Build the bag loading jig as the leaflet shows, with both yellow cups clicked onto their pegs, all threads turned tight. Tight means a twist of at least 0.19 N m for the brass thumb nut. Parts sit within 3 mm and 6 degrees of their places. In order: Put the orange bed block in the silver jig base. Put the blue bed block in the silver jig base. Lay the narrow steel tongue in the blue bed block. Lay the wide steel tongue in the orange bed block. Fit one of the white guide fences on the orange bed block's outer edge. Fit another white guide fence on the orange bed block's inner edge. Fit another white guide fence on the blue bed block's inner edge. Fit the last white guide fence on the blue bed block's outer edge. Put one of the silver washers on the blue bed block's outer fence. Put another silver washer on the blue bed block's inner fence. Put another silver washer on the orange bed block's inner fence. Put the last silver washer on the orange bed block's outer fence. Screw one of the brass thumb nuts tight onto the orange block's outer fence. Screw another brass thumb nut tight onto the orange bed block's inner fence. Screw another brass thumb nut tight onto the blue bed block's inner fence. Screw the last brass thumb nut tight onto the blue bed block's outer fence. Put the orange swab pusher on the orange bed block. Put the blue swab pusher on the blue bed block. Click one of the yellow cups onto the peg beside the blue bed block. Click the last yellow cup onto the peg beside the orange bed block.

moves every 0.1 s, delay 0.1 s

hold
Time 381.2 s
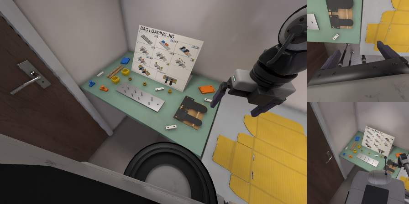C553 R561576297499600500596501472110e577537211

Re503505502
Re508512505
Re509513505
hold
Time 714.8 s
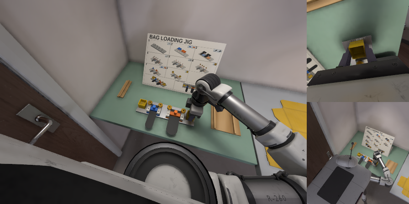C553 R547631322499600499471499404039e594577245

hold
hold
hold
hold
hold
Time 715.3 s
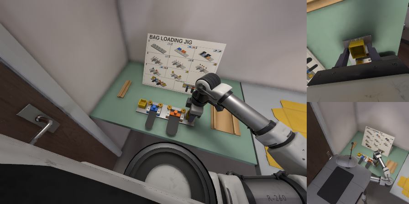C553 R547630322499600499471499404054e594577245

hold
hold
R500494500
R500485500
R500471500
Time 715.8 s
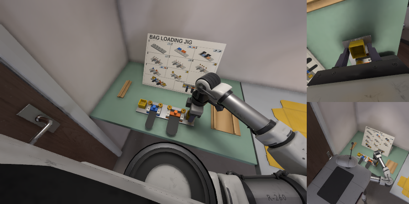C553 R547630322499600499471498404054e594576245

R500460500
R500454500e498466501
R499455500e496460500
R499465500e496468499
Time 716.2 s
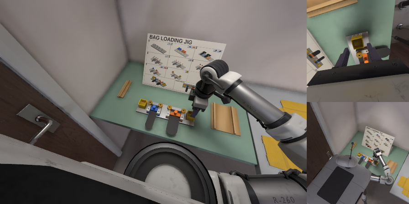C553 R547615322499600499471499404054e593567246

R499477500
R501489500
hold
R500500500
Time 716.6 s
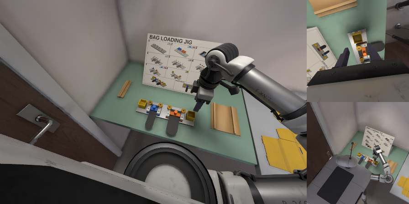C553 R547604322499600499470499404054e592558246

hold
hold
hold
hold
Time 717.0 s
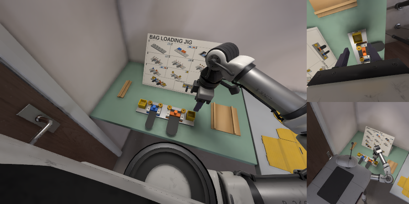C553 R547604322499600499470498404054e592558246

hold
hold
hold
hold
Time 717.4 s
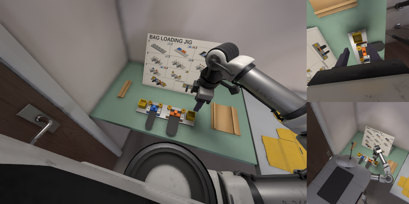C553 R547604322499600499470498404054e592558246

done
